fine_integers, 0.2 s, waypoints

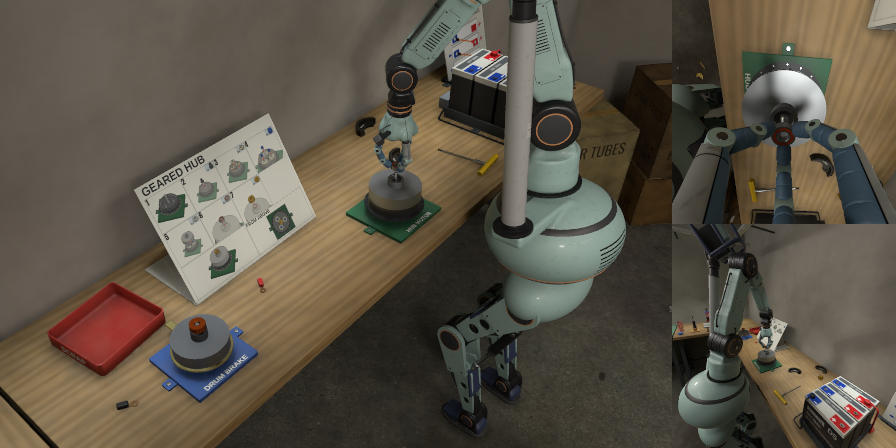R 256 213 161, 0 0 -100, 94 -33 0, 22, tips 0 -20 146, 16 9 146, -16 9 146. Base. Camera -687 1299 1133, 57 -53 -63, -69 -73 -1
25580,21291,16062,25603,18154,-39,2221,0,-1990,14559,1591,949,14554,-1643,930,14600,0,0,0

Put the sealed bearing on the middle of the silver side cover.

25713,21288,15062,25591,18140,-173,755,0,-1043,14118,376,254,13907,-441,265,14039,2,3,0
